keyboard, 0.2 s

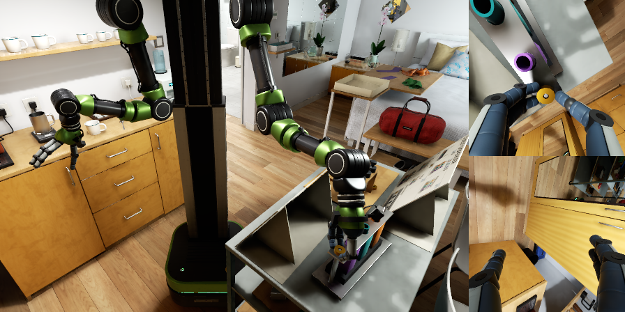R -645 546 822, -45 77 -46, -29 -61 -74, 126, tips 0 -75 146, 12 74 147, -12 74 147. L 274 590 481, 0 100 0, 6 0 -100, 22, tips 0 20 144, 12 -20 146, -12 -18 145. Base. Camera 744, 0 53 85, 100 0 0

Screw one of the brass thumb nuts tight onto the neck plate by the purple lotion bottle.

L> d1 r1 i1 e7 x8 thumb 0 -8 -3 index 0 6 -1 middle 0 4 -2
